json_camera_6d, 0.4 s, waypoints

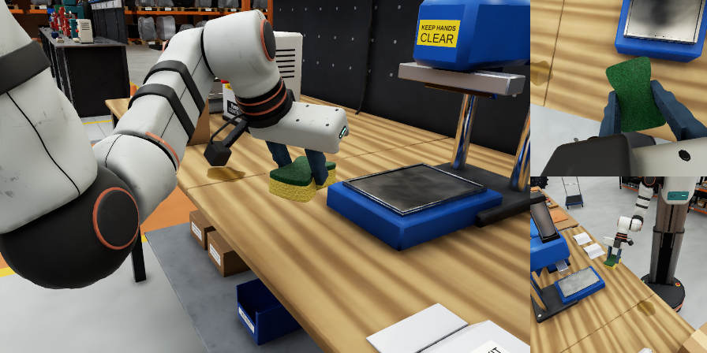R 36 -14 595, 30 63 71, 82 22 -53, 46. Camera 1175, 1 -93 -37
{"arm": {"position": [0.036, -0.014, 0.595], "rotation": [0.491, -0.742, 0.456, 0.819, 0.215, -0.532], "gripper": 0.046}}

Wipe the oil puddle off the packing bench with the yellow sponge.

{"arm": {"position": [0.015, -0.079, 0.665], "rotation": [0.301, -0.783, 0.544, 0.936, 0.132, -0.328], "gripper": 0.045}}
